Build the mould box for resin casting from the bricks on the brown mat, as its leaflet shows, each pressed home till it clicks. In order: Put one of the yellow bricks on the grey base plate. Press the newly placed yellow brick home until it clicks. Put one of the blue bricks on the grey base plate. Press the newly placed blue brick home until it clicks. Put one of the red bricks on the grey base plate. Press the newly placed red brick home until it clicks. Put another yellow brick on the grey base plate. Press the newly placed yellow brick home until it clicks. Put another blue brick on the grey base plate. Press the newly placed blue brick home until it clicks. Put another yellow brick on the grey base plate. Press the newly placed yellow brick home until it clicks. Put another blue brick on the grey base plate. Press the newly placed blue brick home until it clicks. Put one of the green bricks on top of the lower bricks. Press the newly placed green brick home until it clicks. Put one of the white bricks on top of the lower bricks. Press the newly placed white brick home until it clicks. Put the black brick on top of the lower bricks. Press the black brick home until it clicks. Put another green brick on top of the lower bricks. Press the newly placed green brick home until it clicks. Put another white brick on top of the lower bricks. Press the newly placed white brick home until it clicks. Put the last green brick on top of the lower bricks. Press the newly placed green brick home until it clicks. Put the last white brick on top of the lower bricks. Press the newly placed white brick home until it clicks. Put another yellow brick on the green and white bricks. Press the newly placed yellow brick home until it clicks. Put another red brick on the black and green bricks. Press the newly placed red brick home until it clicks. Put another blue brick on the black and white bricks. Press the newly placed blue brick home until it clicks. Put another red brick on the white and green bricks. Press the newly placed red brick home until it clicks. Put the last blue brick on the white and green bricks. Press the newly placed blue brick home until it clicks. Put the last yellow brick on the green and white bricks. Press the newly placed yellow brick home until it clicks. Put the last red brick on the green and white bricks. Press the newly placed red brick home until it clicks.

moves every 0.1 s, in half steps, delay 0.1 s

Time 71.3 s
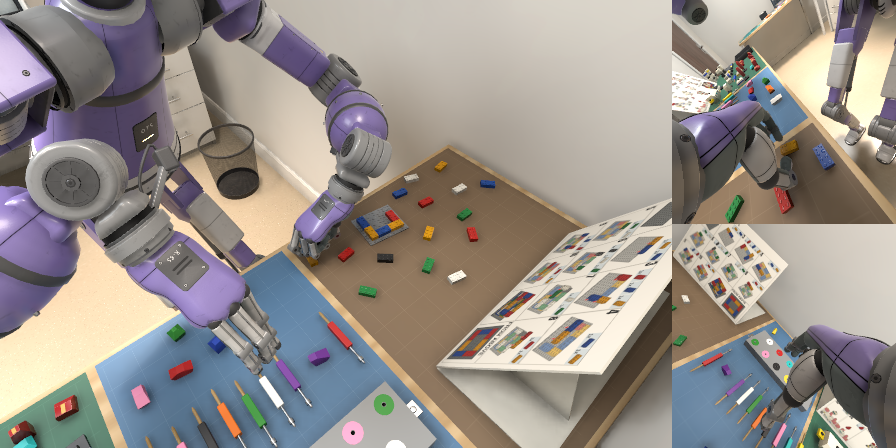C548 R464608308500600500586500449096t515488623i521606624m504606625r487607622e383587282 L483659373500600500586500550016t517475607i517431608m507457574r490460566e494616453

L492518494
L498506499500504500500
hold
hold
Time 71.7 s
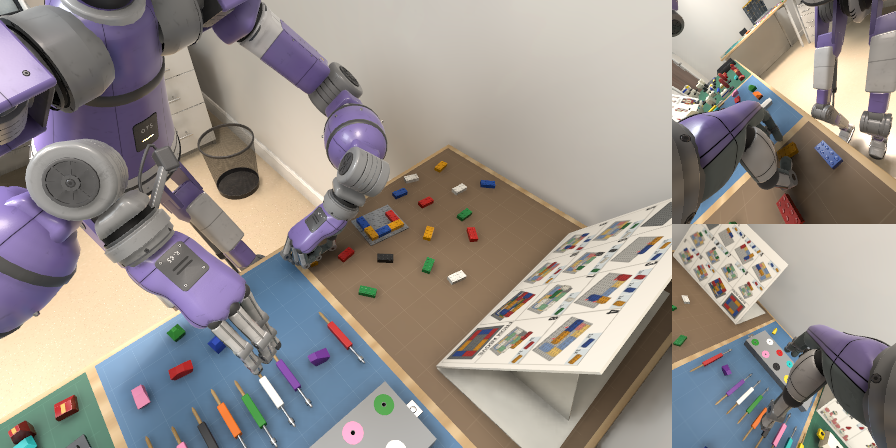C548 R464608308500600500586500449096t515488623i521606624m504606625r487607622e383587282 L481662372500600500590500543016t517475607i517431608m507457574r490460566e494617451

L500462500
L500422500
L502400500
L500410500
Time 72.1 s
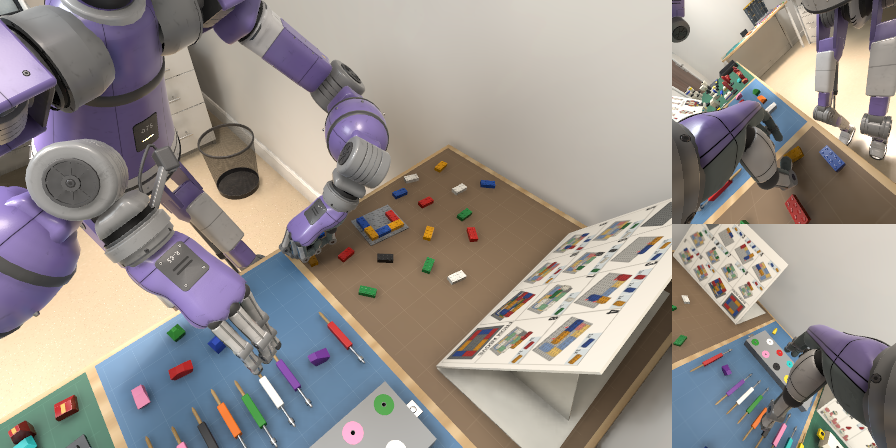C548 R464608308500600500586500449096t515488623i521606624m504606625r487607622e383587282 L481652372501600499590500543016t517475607i517431608m507457574r490460566e497614450

L500444500
L500480500
hold
hold
